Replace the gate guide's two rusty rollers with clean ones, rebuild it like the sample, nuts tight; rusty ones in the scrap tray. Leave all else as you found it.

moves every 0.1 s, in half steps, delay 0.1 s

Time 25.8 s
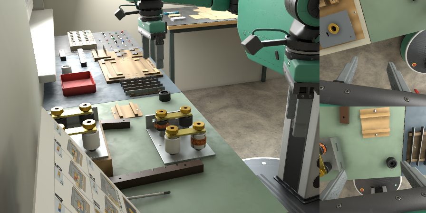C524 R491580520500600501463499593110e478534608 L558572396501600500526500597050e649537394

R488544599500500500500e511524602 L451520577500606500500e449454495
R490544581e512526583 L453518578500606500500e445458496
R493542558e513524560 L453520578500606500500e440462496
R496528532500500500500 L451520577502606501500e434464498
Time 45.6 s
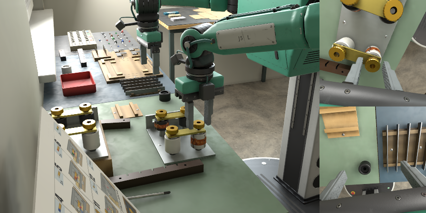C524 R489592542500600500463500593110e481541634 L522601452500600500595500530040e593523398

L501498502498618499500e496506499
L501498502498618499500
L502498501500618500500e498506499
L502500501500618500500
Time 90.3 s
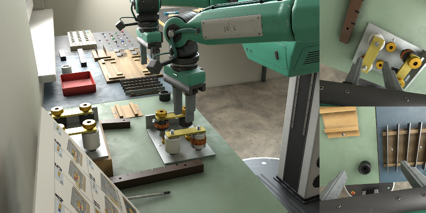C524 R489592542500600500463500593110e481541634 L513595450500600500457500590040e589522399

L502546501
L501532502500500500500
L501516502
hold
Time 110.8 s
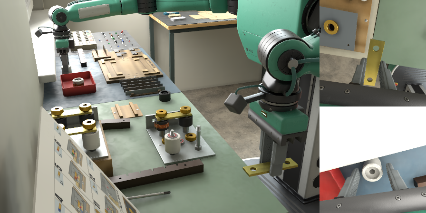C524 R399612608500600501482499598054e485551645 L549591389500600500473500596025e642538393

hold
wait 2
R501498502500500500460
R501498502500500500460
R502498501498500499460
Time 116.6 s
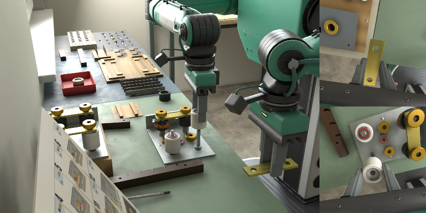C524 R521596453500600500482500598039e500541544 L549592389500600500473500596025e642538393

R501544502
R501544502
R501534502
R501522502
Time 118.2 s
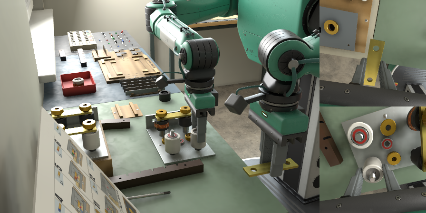C524 R521609453500600500482500598039e500548544 L549592389500600500473500596025e642538393

hold
hold
R501470502
R501424502e501456496 Le498500499
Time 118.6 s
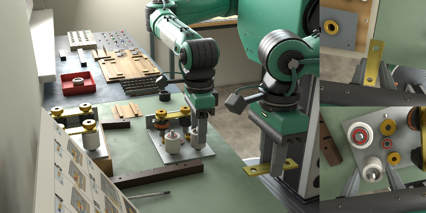C524 R521608453500600500482500598050e500549544 L549592389500600500473500596025e642538393

R488406513e493448510
R461422530e482460526
R447460538 Le498504499
R450496535
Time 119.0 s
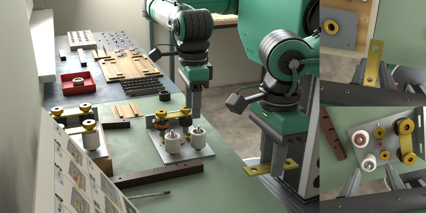C524 R515592457499600500482500598050e498539547 L549592389500600500473500596025e642538393

R470510524
R488510513
hold
hold
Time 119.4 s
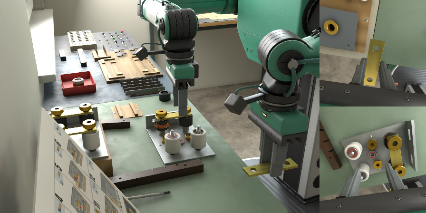C524 R510593461500600500482500598050e494539552 L549592389500600500473500596025e642538393

hold
R499510502500500500486
R498526501
R498552501
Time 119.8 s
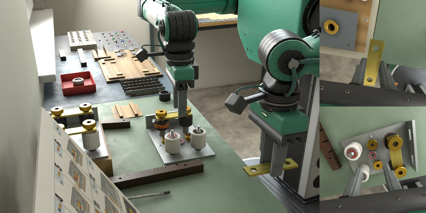C524 R509595461500600500482500598036e494539552 L549591389500600500473500596025e642538393

R499572504
R501580504
R501574502
R501554502
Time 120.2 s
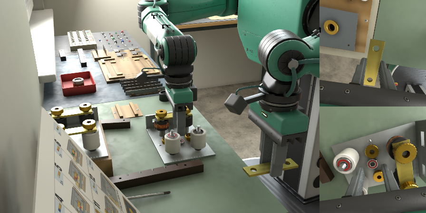C524 R509611461500600500482500598036e493548552 L549592389500600500473500596025e642538393

R501528502
R501510502
hold
hold
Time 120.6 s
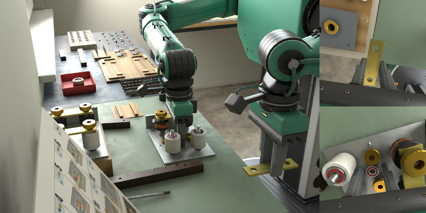C524 R509617461500600500482500598036e494553552 L549591389500600500473500596025e642538393

R501498502500500500464
hold
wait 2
R501496502
R501488502
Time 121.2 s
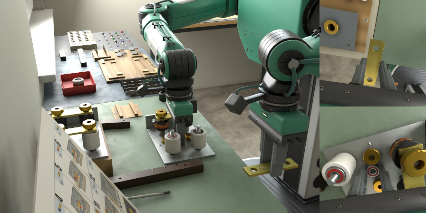C524 R509617461500600500482500598025e494553552 L549592389500600500473500596025e642538393

R501474502
R501450502e501474498
R501428502e499458498 Le498498499
R501414502e499454498
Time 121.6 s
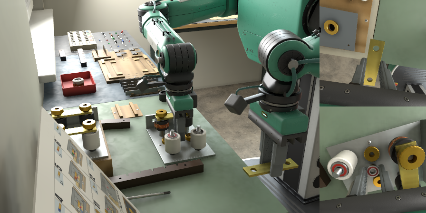C524 R509611461500600500482500598025e494550552 L549591389500600500473500596025e642537393

R504412499e504458493
R526412485e518456476 Le498500499
R551432472e531464459
R558466468
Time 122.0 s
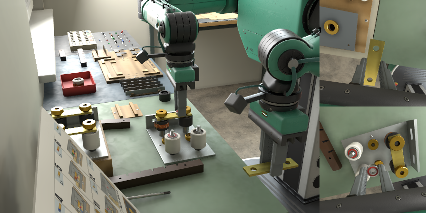C524 R511593459500600500482500598025e495539551 L549591389500600500473500596025e642537393

R549494471
R527504485
R509500499
hold
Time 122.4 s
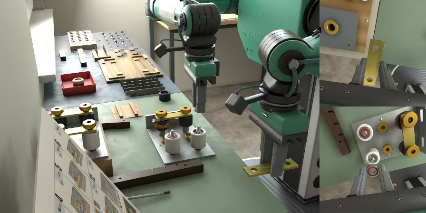C524 R521589453500600501482499598025e500537543 L549592389500600500473500596025e642538393

hold
R499516502
R499534502
R499544502
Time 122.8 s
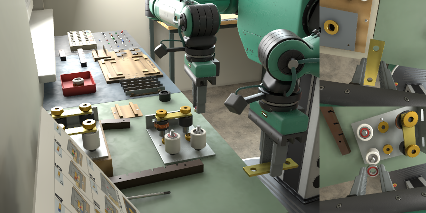C524 R521591453500600500482500598025e500538544 L549591389500600500473500596025e642538393

R499542502
R502538501
R502532499
R501532502e503514497
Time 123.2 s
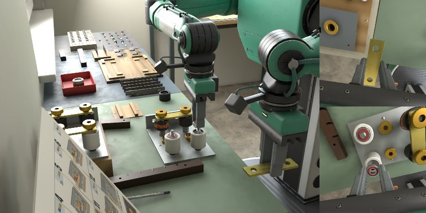C524 R521600453500600500482500598025e500544543 L549592389500600500473500596025e642538393

R501538504
R501532502
R501518502
R501500502
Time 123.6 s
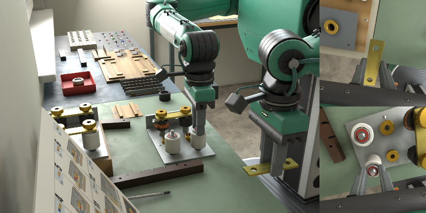C524 R521605453500600500482500598025e500546543 L549592389500600500473500596025e641538393

R501492502
R501490502
hold
hold
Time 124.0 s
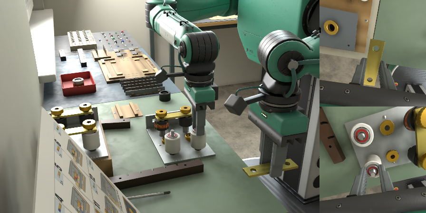C524 R521605453500600501482499598025e500546543 L549592389500600500473500596025e642538393

hold
R501496502
hold
hold
hold
R501498502
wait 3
R501498502500500500510
hold
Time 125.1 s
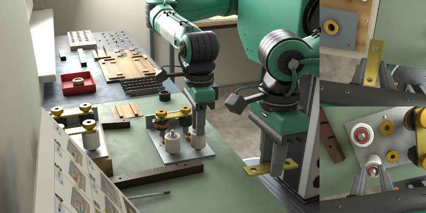C524 R521605453500600500482500598025e500546543 L549592389500600500473500596025e642538393

hold
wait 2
R501492502
R501484502
R501482502
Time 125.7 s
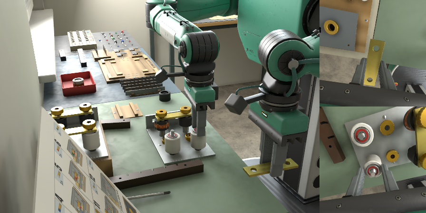C524 R521604453500600501482499598035e500546543 L549592389500600500473500596025e642538393

hold
hold
R501498502498500499480
hold
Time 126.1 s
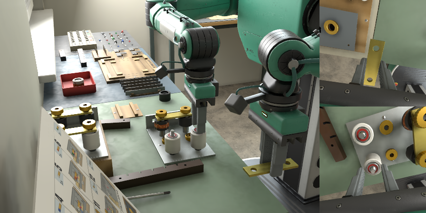C524 R521602453500600501482499598035e500545543 L549592389500600500473500596025e642538393

hold
hold
hold
R501500502
R501504502
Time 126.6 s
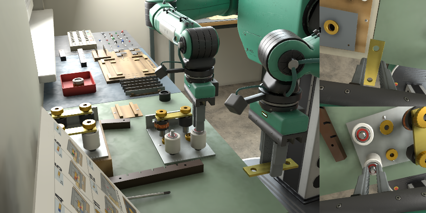C524 R521602453500600500482500598015e500545544 L549592389500600500473500596025e642538393

R501506504
R501506504
R501508502
R501512502
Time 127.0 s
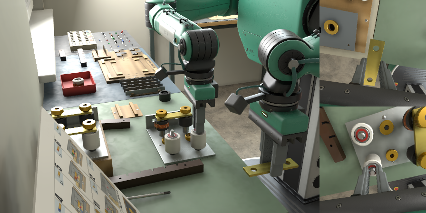C524 R521603453500600500482500598014e500545544 L549591389500600500473500596025e642538393

R501518502
R501524502
R501522502
hold
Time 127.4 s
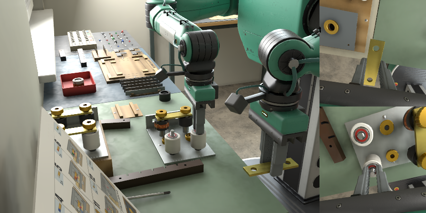C524 R521604453500600499482501598014e500546544 L549591389500600500473500596025e641538393

hold
R501480502
R500440508 L496498507
R488420538e475456532 L483494535
R477428575e456460562 L467494567
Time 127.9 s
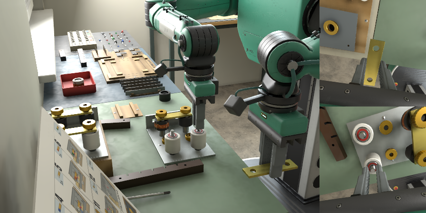C524 R521599453500600500482500598015e499544544 L549592389500600500473500596025e641538393

R464456598e446478582 L449496591
R459482607e447492590 L440498601
R460492609 L441500603
R462496612 L443502604e413476503
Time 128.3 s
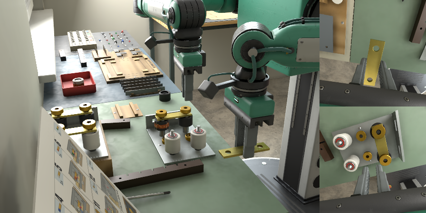C524 R514589472500600499482501598015e488537562 L538591407500600499473501596025e629533392

R461496614 L441496605e406468507
R460498615 L441498605e400472513
R459500613 L441502603e400480518
R459500613 L442506601e399484523
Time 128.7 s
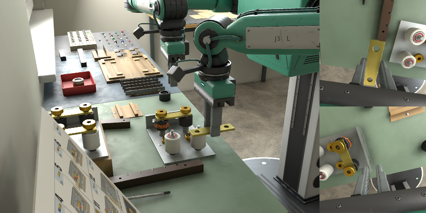C524 R505588496500600499482501598015e480538586 L525592430500600499473501596025e609527393

R459498613 L451512585e413490524
R461498614 L465520565e433496521
R462500612 L483514535
R463502608
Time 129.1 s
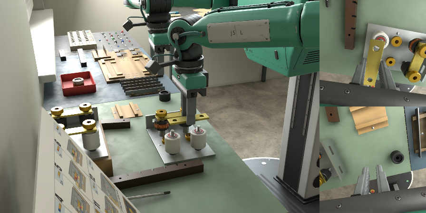C524 R496588521500600499482501598015e477539612 L514595448500600500473500596025e590524398

R468512591 L502498501
R475520568 L502498501
R486516538
hold
